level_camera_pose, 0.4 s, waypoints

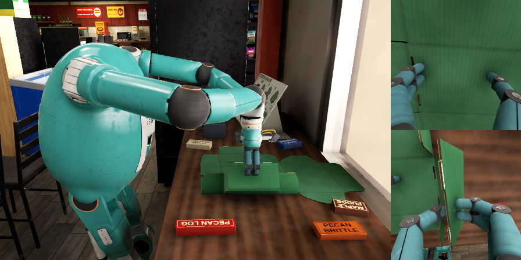R 162 428 849, 0 100 -8, -2 -8 -100, 0, tips 0 -10 131, 12 7 130, -12 7 130. L 208 509 1060, 1 100 0, 0 0 -100, 113, tips 0 65 145, 12 -64 146, -12 -66 145. Base. Camera 527, 0 32 95, 100 1 0
R540607462500600492498492400000t500500500i500500500m500500500 L552627515501600500500500400113t500500500i500500500m500500500 B500500500

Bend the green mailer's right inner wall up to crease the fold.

R540612464500599485499485401000t500521479i500484492m500485493 L552632516500600500501500400097t500498502i500504503m500507502
